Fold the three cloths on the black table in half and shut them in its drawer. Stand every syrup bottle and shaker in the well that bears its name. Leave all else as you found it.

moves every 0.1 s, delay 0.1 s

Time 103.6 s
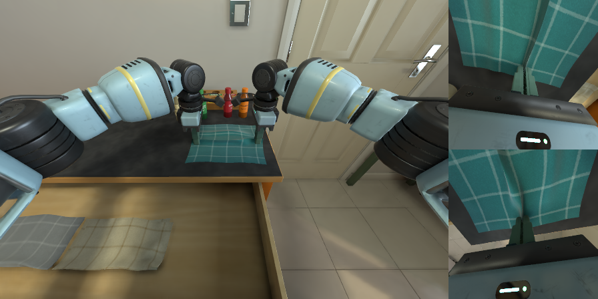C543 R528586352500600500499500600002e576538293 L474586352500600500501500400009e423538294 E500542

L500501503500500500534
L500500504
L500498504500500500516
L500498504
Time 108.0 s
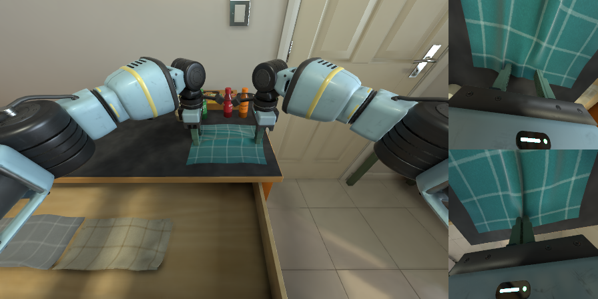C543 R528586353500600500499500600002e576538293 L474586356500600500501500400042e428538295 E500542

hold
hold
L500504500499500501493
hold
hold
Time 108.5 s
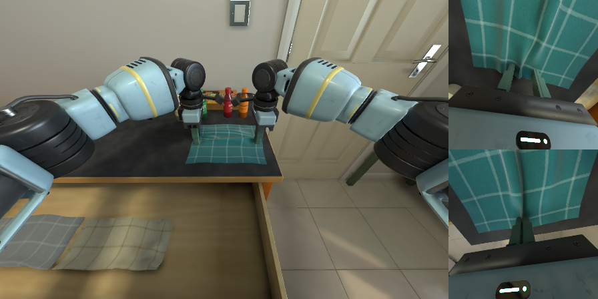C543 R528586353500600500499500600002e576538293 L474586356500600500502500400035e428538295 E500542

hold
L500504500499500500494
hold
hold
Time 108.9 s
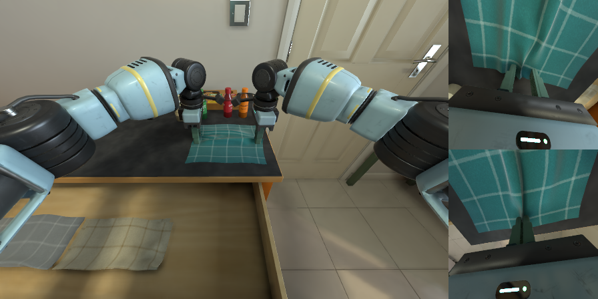C543 R528586353500600500499500600002e576538293 L474586356500600500502500400030e428538295 E500542

hold
L500504500500501500493
hold
L500504500499500500500
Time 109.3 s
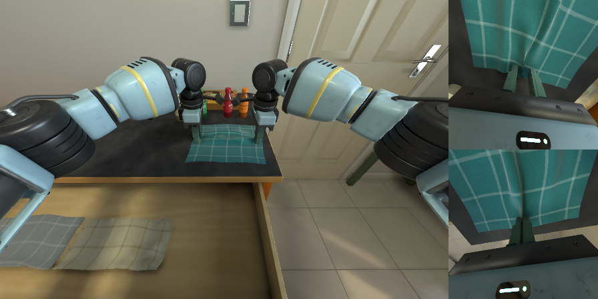C543 R528586353500600500499500600002e576538293 L474586356500600501501501400023e428538295 E500542

hold
L500504500499500500494
hold
hold
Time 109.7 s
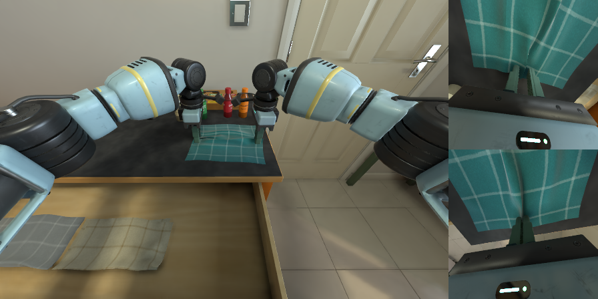C543 R528586353500600500499500600002e576538293 L474586356500600500501500400018e428538295 E500542

hold
L500504500500500500491
L500504500500500500491
hold
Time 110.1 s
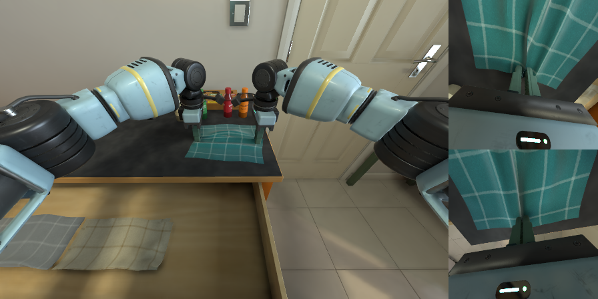C543 R528586353500600500499500600002e576538293 L474586356500600500501500400009e428538295 E500542

L499504500499500501495
hold
L499504501
hold
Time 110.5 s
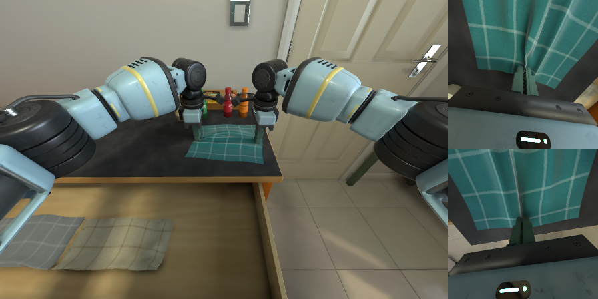C543 R528586353500600500499500600002e576538293 L474586356500600500502500400003e428538295 E500542

hold
L499504501500500500490
hold
hold
hold
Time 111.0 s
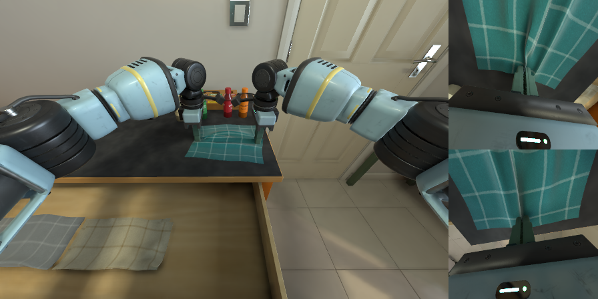C543 R528586353500600500499500600002e576538293 L474586356500600500502500400003e428538295 E500542

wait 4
R500501500 L499501501
R500497500 L499497501
R500490500 L499490500
R501483500 L499483499
R501480500 L499480498
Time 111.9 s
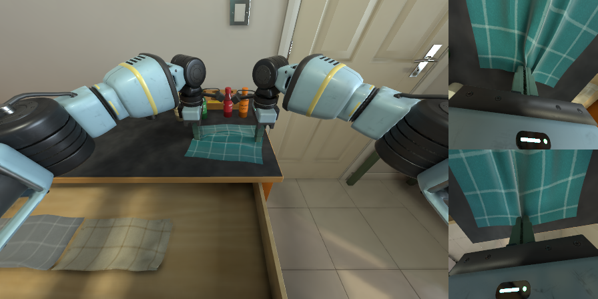C543 R528583352500600500499500600002e576537292 L474583355500600500501500400003e428537294 E500542

R500481500 L500481499
R500482500 L500481499
R500481501 L500482499
R500481500 L500481499
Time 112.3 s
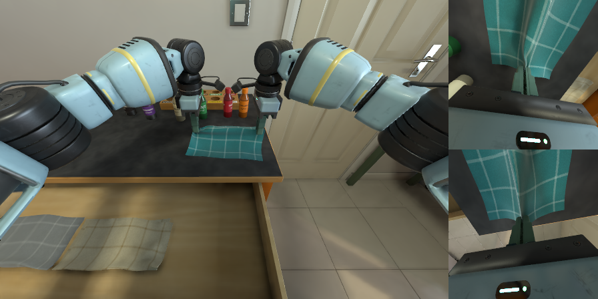C543 R528575352500600500499500600002e574533292 L474574355500600500501500400003e429533294 E500542

R500482500 L499481499
R501482500 L500482499
R501481500 L500482499
R501482500 L500481499
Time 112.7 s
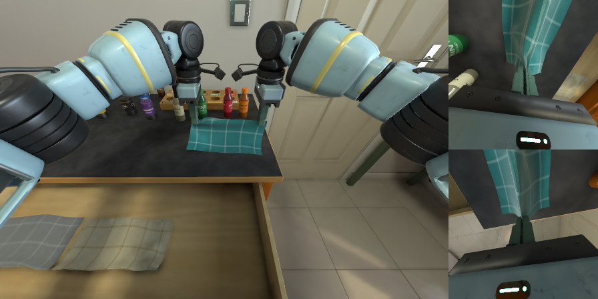C543 R528566352500600500499500600002e573529292 L475566354500600500501500400003e431529293 E500542

R500481500 L500481499
R500482500e493488499 L499482499
R500483500e494486497 L499483498
R500484498e496488498 L499484497
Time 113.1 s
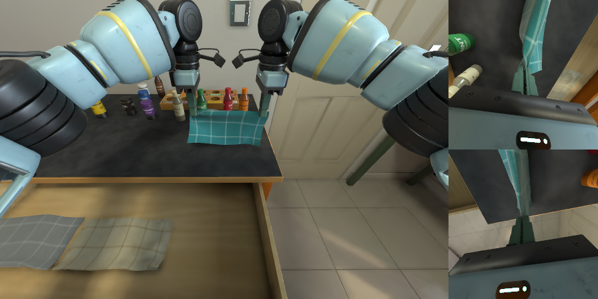C543 R528559352500600500499500600002e570525291 L474558354500600500501500400003e433525293 E500542

R499486495e500494498 L499486495
R498489492e504495498 L499490491
R498494489 L497494488e485494498
R498497486 L496497485
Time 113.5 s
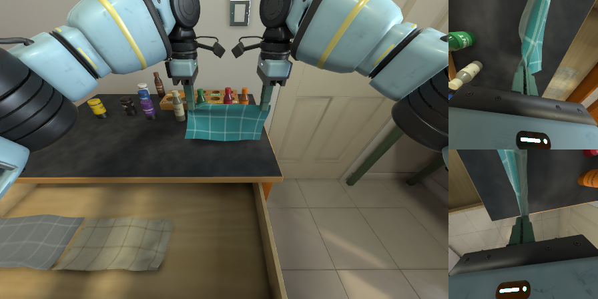C543 R527553350500600500499500600002e570521290 L474553351500600500501500400003e432522292 E500542

R497498484 L496498483
R497499482 L497500482e480497497
R497500482e514496496 L497501482499501500500e480494494
R497500482e512492495 L496501481e481495495
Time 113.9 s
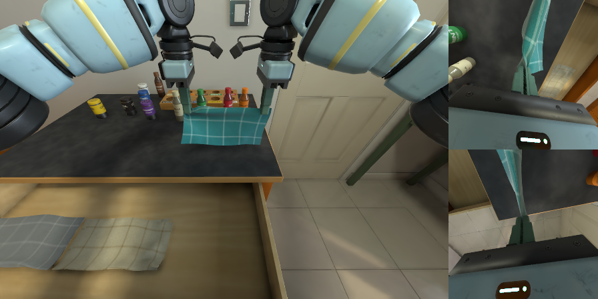C543 R526553343500600500499500600002e575521289 L473552344500600500501500400003e423521291 E500542

R497501482e511495496 L496501481
R497500482e510497497 L496500482
R497501482 L496500482
R497501482 L496501481
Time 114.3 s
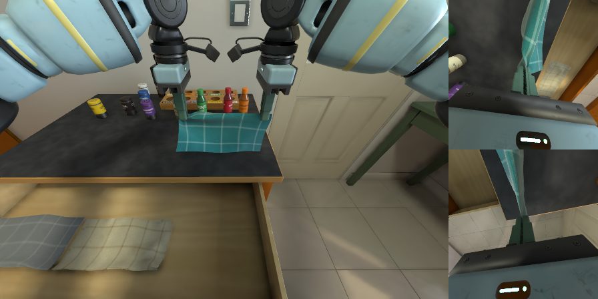C543 R524552335500600500499500600002e581519287 L471552336500600500500500400003e415519289 E500542

R497500482500501500500 L496500481
R497500482 L496501482
R497500482 L497501482
R497500482 L496500482
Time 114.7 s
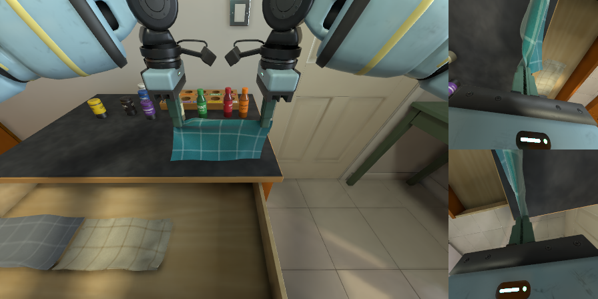C543 R523553327500600501500499600002e585519286 L469553328500600500500500400003e409520287 E500542

R497500482 L496500482
R497500482e505496497 L496500482
R497500482e504495497 L496501481
R496500482 L496500481
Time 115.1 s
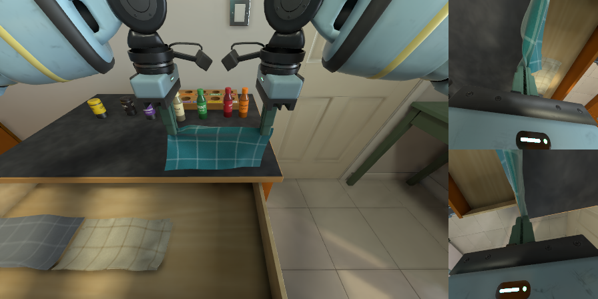C543 R521553319500600500500500600002e587518285 L468553320500600500500500400003e404520285 E500542

R497501482 L496500482e490496494
R497500482 L497500482500501500500
R497500483 L497500482
R497500486 L497500486
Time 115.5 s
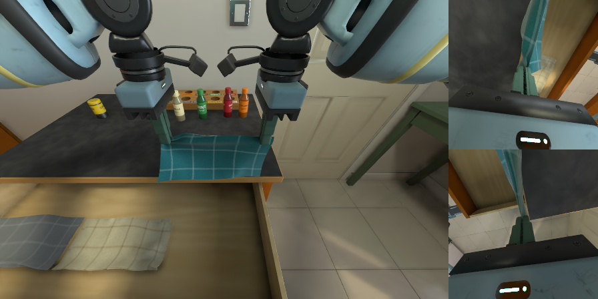C543 R519553311500600500500500600002e589517284 L466553312500600500500500400003e399519283 E500542

R498500491 L498500491
R500500496 L499500495
hold
hold
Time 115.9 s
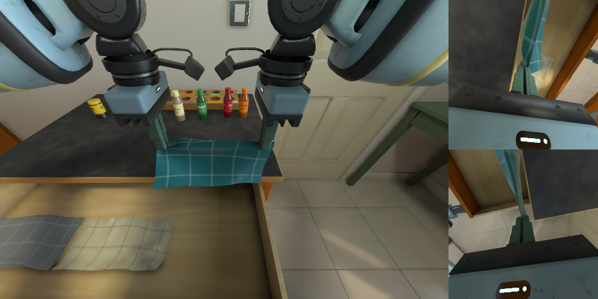C543 R519553308500600500500500600002e590517284 L466553308500600500500500400003e397520282 E500542

R500500500
hold
hold
hold
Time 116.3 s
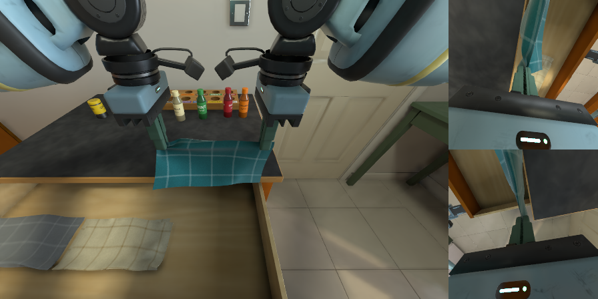C543 R519553308500600500500500600002e590517284 L466553308500600500500500400003e397520282 E500542

hold
hold
hold
hold
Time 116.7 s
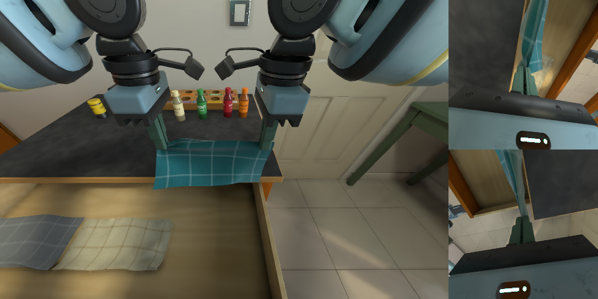C543 R519553308500600500500500600002e590517284 L466553308500600500500500400003e397520282 E500542

hold
hold
hold
hold
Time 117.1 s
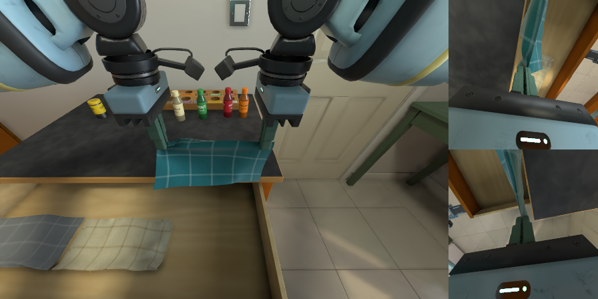C543 R519553308500600500500500600002e590517284 L466553308500600500499500400003e397520282 E500542

hold
hold
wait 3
R500501496 L500501496
R500502491 L500502491
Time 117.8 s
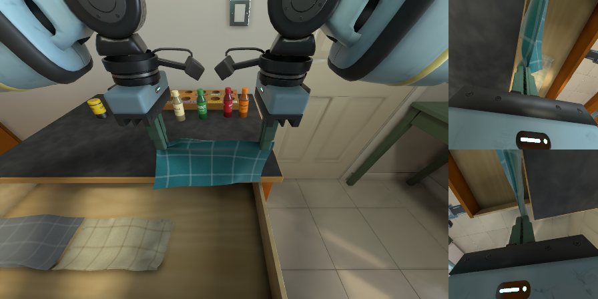C543 R519553308500600500500500600002e590517284 L466553308500600500499500400003e397520282 E500542

R500502485499501499500 L500502485
R501502481 L500503481
R501503479500500500500e505496496 L499503479
R500503478 L499503479
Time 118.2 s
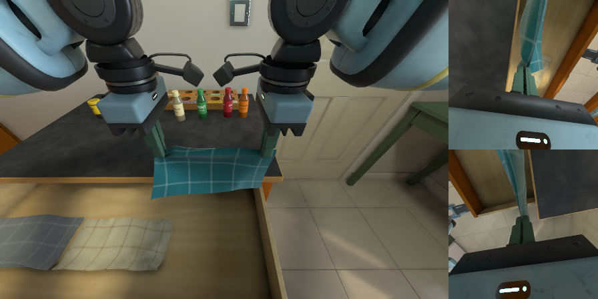C543 R519554302500600499500501600002e591517283 L466554302500600500499500400003e395520281 E500542

R500503478 L500503479e495495495
R500503479 L500504479e496496496
R500503479 L500504479
R500503479 L500503479
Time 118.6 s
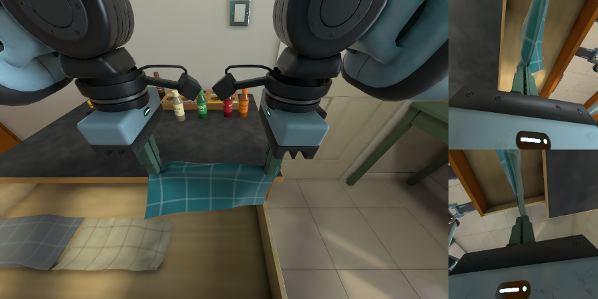C543 R519556293500600500500500600002e593516282 L466556293500600500500500400003e392519279 E500542

R501503479 L500503479
R501504479 L500503478
R500504479 L500504479
R500504479499501499500 L500504480
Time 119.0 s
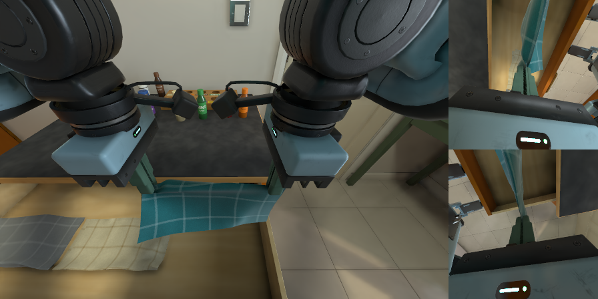C543 R519557284500600500500500600002e595515281 L466557284500600500499500400003e391519278 E500542

R500506481 L500506481
R500509483 L500509483e500498498
R500512485e501500499 L500513486e499500499
R500515487 L500515488
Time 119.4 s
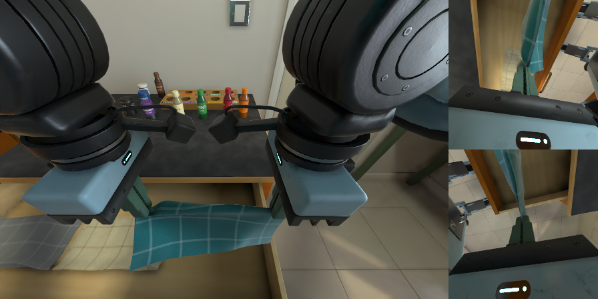C543 R518560276501600499501501600002e594515281 L466560276500600500499500400003e390518277 E500542

R500517489 L500518489
R500519490 L500519489
R500519491 L500519490
R500519491 L500519491
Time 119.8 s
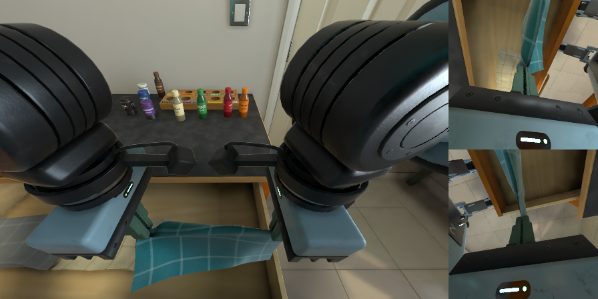C543 R518567270501600499501501600002e594517282 L466567271500600500500500400003e390521278 E500542

R500520492 L500519492
R500520494 L500520494
R500520496 L501520496
R500520498e499508503 L500520498e501508503
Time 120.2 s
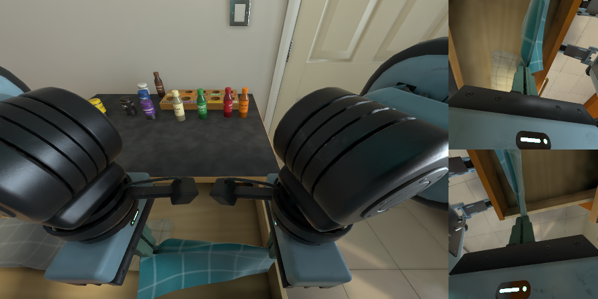C543 R518575267501600499501501600002e593521284 L466576267500600500500500400003e390525279 E500542

R500520502e500508503 L500520502e500509502
R500519505 L500519505e500510502
R500518509 L500518509
R500516513 L500516512
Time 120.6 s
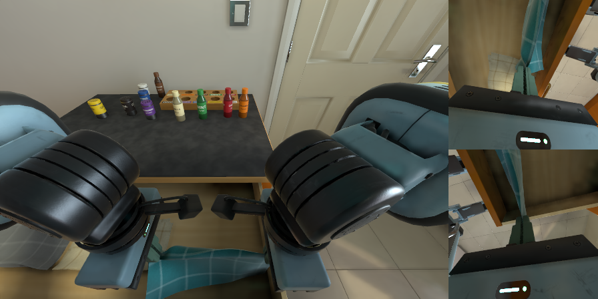C543 R518584268501600499501501600002e593525285 L466584268500600500499500400003e390529281 E500542

R500515514 L500515514
R500515515 L500515515
R500515515 L500515516
R500515516 L500515516
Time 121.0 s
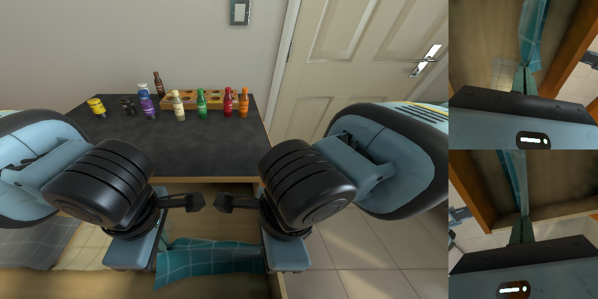C543 R518591273501600499501501600002e594530286 L466591274500600500500500400003e389534281 E500542

R500515516 L499515515
R500515516 L499514516
R501515516 L500515516
R501514515e500504500 L500515516
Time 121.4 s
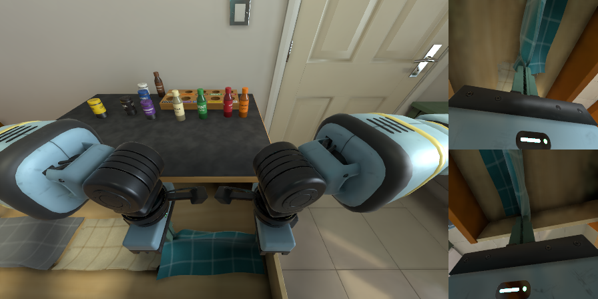C543 R518597280501600499501501600002e594535286 L466597281500600500500500400003e389539281 E500542

R501514516e500506501 L500514515
R501515516e500508501 L500514515e503507502
R501516515e500509501 L500515515
R501513516 L501513517
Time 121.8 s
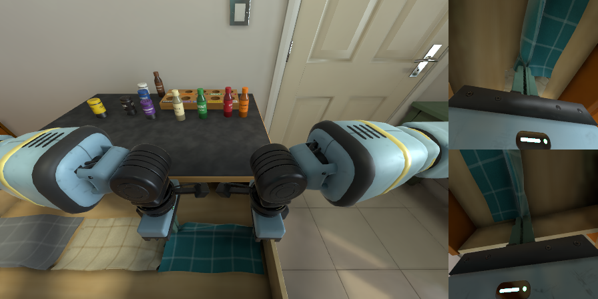C543 R518604287500600499501501600002e594538287 L466604287500600499500499400003e390542282 E500542

R501515516 L500516515
R501515515 L500515515
R501511512 L500511512
R501507509 L500508508
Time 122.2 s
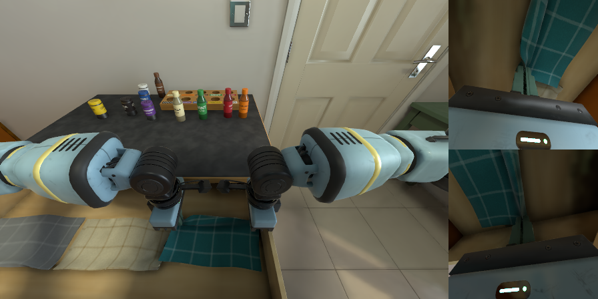C543 R518611294501600499501501600002e594543287 L466611294500600500500500400003e391546283 E500542

R501504505
hold
hold
L499502500
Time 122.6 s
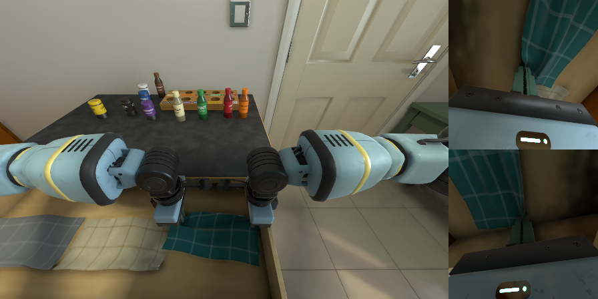C543 R518613296501600499501501600002e593544288 L466613297500600500500500400003e391547283 E500542

L500500500500500500500
hold
hold
hold
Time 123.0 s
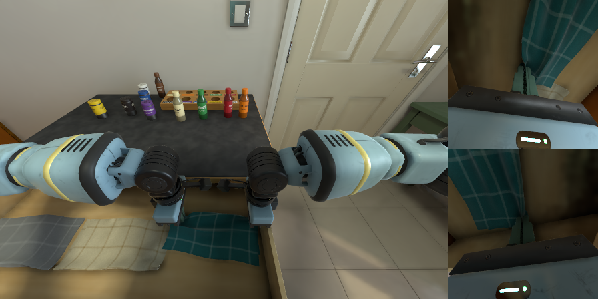C543 R518613296501600499501501600002e593544288 L466612297501600500500500400003e391547283 E500542

L500500500
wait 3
R501499500500500500510 L500501500500500500510
R500499501500500500506 L500502500500500501506
R500499501501500500513 L500502500500499501503
R499498501 L500500501
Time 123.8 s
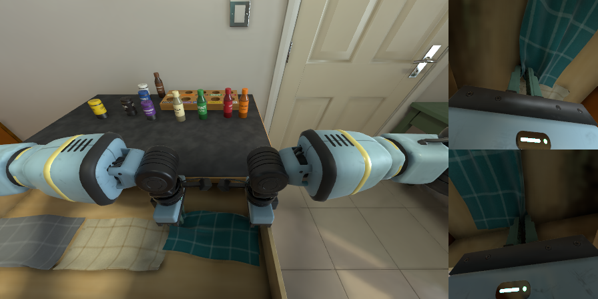C543 R518613296501600499501501600007e593544288 L466613297500600500500500400009e391547283 E500542

R499497502500500500509 L500499501500500501512
R499497502500500500500 L500499501
R500498502501500500504 L500499502500500500504
R500499502
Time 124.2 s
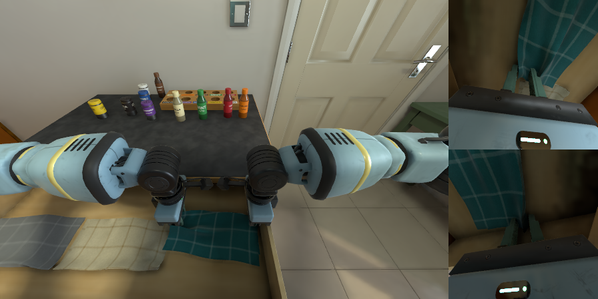C543 R518612297500600500501500600024e593544288 L466613297499600500500500400024e392547283 E500542

R499499501
hold
hold
hold
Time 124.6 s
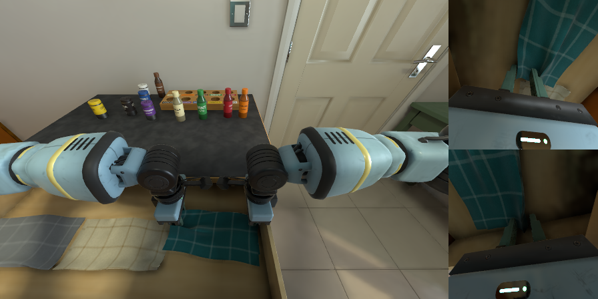C543 R518612297500600501501499600028e593543288 L466612298499600500500500400028e392547283 E500542

hold
hold
L501499500
hold
L500500500
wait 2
R500494500 L500494500
R500488500499499501500 L500487499
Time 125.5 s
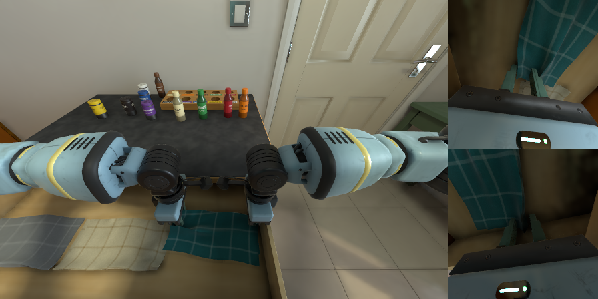C543 R518612297500600501501499600028e593543288 L466612298499600500500500400028e392547283 E500542

R501479500 L500478499
R501473499500500500505 L501472500499501500505
R501470499500500500500 L500469500
R502470500499500500504e503483497 L499469500500500500504
